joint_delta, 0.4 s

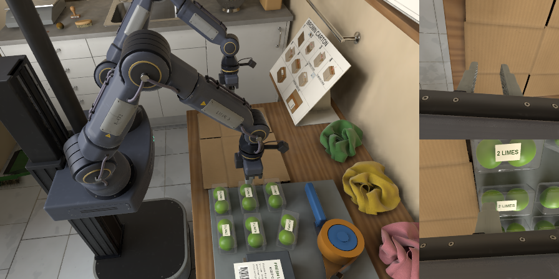R joints -21 40 -26 97 -5 47 4, 491 -206 945, 0 0 -100, -1 -100 0, 0. L joints 4 37 4 95 -15 49 8, 497 195 948, 0 -19 -98, -1 -98 19, 36. Torso joints 561. Base. Camera 349 -726 1657, 4 71 -71, 99 -10 -5

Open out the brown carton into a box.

R500510502501502491504501 L513541492500493456493500 B500500500
